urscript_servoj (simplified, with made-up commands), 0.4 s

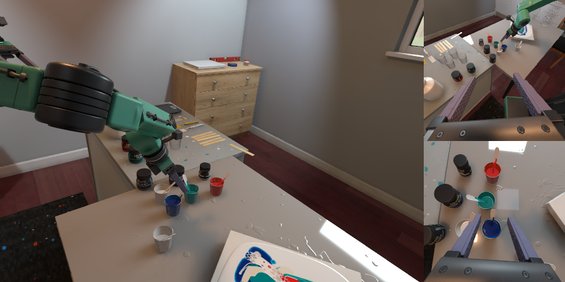R joints 69 106 -99 105 -122 42 62, 338 -516 868, 36 -34 -87, -69 -72 0, 56. L joints 45 41 -28 98 -78 85 -39, 415 19 1130, 0 -80 -60, -99 -10 13, 80. Torso joints 803. Camera -284 -712 1362, 88 14 -46, 20 -98 8
right: servoj([1.1967, 1.8415, -1.7203, 1.8241, -2.1376, 0.7375, 1.0861])
right: rq_move(76)
left: servoj([0.7861, 0.7146, -0.4973, 1.7189, -1.3634, 1.4852, -0.6816])
left: rq_move(0)
set_torso([0.803])

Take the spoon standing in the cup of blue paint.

right: servoj([1.1904, 1.8056, -1.7338, 1.7883, -2.1467, 0.7184, 1.1024])
right: rq_move(89)
left: servoj([0.7871, 0.7137, -0.4981, 1.7177, -1.3638, 1.4854, -0.6817])
